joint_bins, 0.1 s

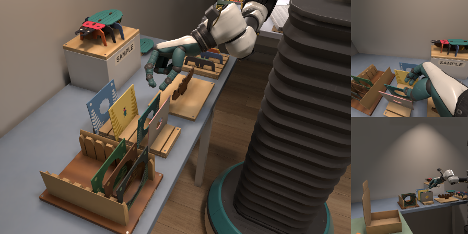R joints -25 14 120 -37 -63 117, 354 -381 137, 67 -2 -74, 7 -99 8, 11, tips 15 33 125, 24 60 125, 6 60 125, -10 40 66, -22 39 59. Torso joints 444. Base. Camera 866 -88 540, -68 -32 -65, -46 89 4

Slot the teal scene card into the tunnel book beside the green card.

128 128 128 128 128 128 30 128 128 128 128 128 128 128 128 128 128 128 128 128 128 128 128 128 128 128
